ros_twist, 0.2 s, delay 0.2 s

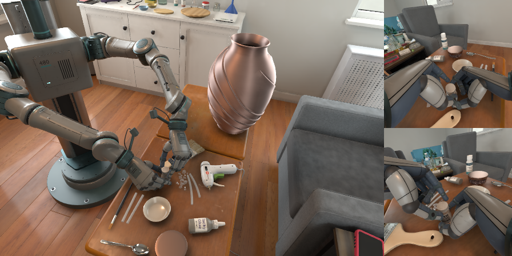R 757 126 19, 12 72 -69, 99 -17 0, 19, tips 15 21 122, 15 74 123, 6 36 87, -9 31 78, -18 33 70. L 758 132 58, -3 -49 -87, -100 7 0, 17, tips 15 -22 122, 15 -73 123, 6 -36 87, -8 -31 78, -18 -32 70. Camera 1169 -124 661, -57 49 -65, 62 78 5

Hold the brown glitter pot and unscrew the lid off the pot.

right_twist: {linear: {x: 0.000, y: -0.004, z: -0.003}, angular: {x: -0.01, y: 0.00, z: 0.12}}
right_gripper: {position: 0.019}
right_thumb: {thumb_x: 0.000, thumb_y: 0.000, thumb_z: 0.000}
right_index: {index_x: 0.000, index_y: 0.000, index_z: 0.000}
right_middle: {middle_x: 0.000, middle_y: 0.000, middle_z: 0.000}
right_ring: {ring_x: 0.000, ring_y: 0.000, ring_z: 0.000}
right_little: {little_x: 0.000, little_y: 0.000, little_z: 0.000}
left_twist: {linear: {x: -0.006, y: -0.001, z: 0.002}, angular: {x: 0.00, y: -0.01, z: -0.09}}
left_gripper: {position: 0.017}
left_thumb: {thumb_x: 0.000, thumb_y: 0.000, thumb_z: 0.000}
left_index: {index_x: 0.000, index_y: 0.000, index_z: 0.000}
left_middle: {middle_x: 0.000, middle_y: 0.000, middle_z: 0.000}
left_ring: {ring_x: 0.000, ring_y: 0.000, ring_z: 0.000}
left_little: {little_x: 0.000, little_y: 0.000, little_z: 0.000}
